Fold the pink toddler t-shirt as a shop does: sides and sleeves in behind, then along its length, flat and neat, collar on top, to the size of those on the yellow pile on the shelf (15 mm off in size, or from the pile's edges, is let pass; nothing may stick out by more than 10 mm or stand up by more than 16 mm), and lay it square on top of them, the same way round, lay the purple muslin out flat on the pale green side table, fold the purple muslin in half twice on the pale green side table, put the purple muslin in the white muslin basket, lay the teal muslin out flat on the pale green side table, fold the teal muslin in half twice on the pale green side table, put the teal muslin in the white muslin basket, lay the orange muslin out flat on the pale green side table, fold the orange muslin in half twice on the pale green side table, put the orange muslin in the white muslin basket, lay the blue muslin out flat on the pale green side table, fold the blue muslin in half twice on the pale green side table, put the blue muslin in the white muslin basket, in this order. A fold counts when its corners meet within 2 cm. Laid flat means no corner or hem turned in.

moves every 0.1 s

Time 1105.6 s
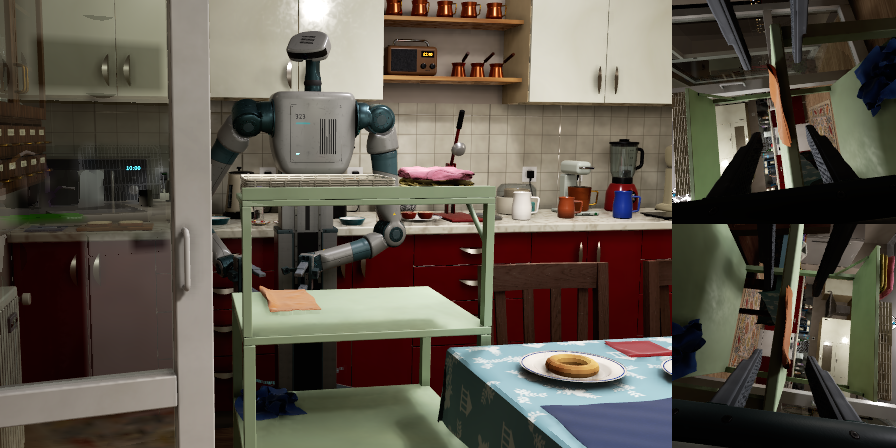C507 R441624854554510416502401490064e364569967 L470624859487510401498599511064e552593961

R503502494501500500500e499503493 L503503493501499500500
R505505487503500501500e498505486 L504506486502499501500
R507508480504500501500e498507479 L505509479503498501500
R507508478504500501500e498508478 L505510477504498501500
R507507478503500501500e499508477 L505509479
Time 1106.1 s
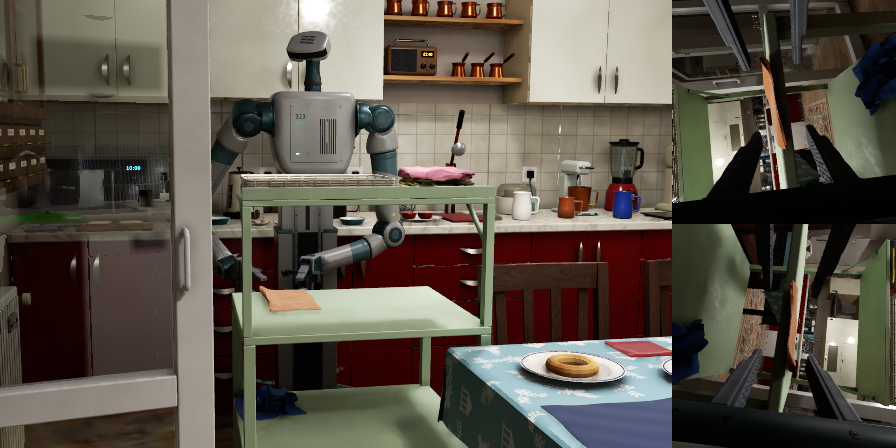C507 R443626848554513417503401486064e364571962 L471627853489513402497599514064e550593958

R507504479e499507477 L505508482
R507502478 L505506484
R507502480 L504506485
R505505485 L503506490
R503508492 L502505495
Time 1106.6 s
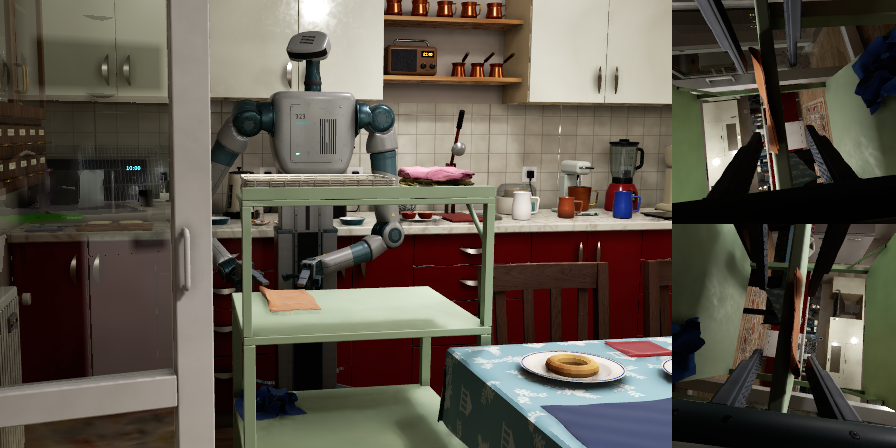C507 R445628840554514417503401485064e364574954 L472630847489514402497599515064e549593954

R502511497 L501504499
R501511499 L501504501
L501503501
R500504501
hold
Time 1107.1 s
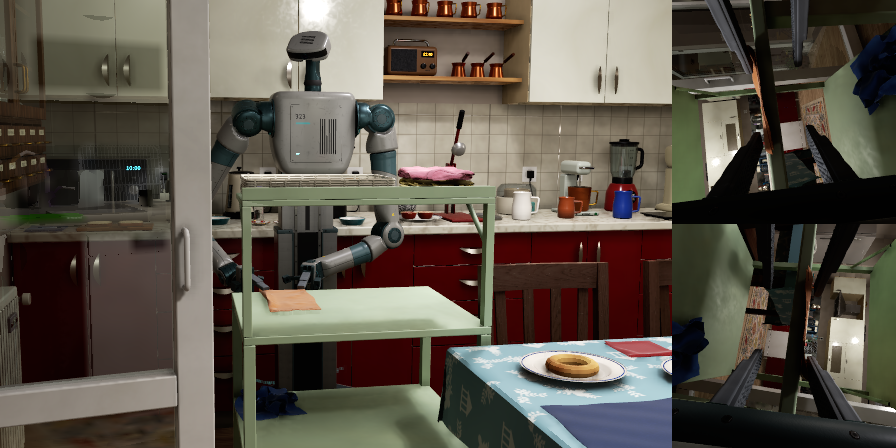C507 R445632840554514417503401485064e365575951 L473632846489514402497599515064e549594953

hold
hold
hold
hold
L500499501
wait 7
R501501501 L501500501
R501502501 L501501501
R501503501e497500494 L501502501500501500500
